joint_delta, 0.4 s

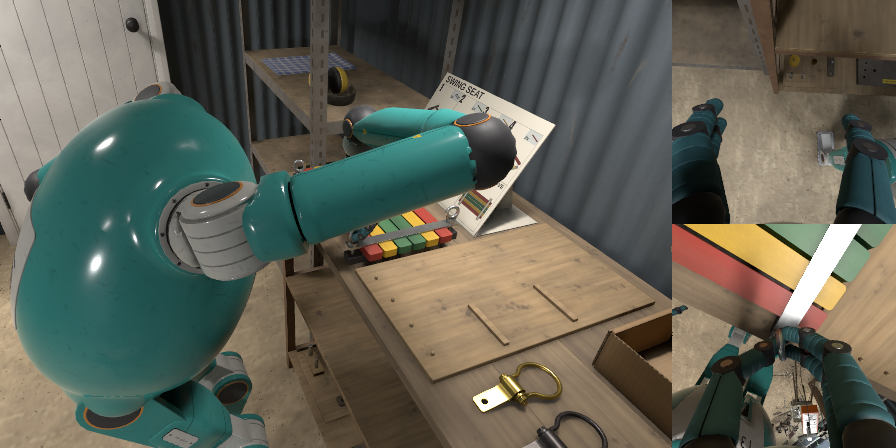R joints 127 45 -89 120 -79 75 -23, 369 -12 896, 0 -1 -100, 53 -85 1, 0, tips 0 -7 143, 12 5 145, -12 6 145. L joints -36 18 8 125 -149 37 -101, 163 372 583, 51 0 -86, 0 -100 0, 126, tips 0 75 145, 12 -74 147, -12 -74 147. Torso joints 401. Base. Camera 6 -721 1441, 34 76 -55, 92 -39 3

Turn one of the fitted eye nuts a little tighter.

R510503490498510486665500t500526481i500475485m500479488 L500501499498501499499500 B500500500
